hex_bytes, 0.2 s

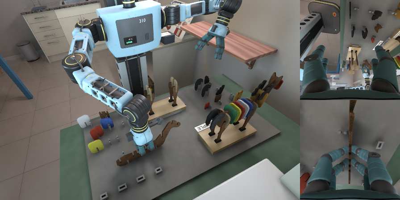R -64 551 318, 0 100 0, 50 0 -87, 0, tips 18 -7 130, 19 8 131, -19 7 131, -19 -8 130. L 275 383 756, -36 91 -22, 53 0 -85, 112, tips 19 66 131, 19 -66 131, -19 -66 131, -19 66 131. Base. Camera 1419, -5 68 73, 100 7 0

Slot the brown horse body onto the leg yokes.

800800800800800800FFF80082F7CE8007CD7AC8007C87AB80082F7B9800800800800800800000800800800800800800800800800800800800800800800
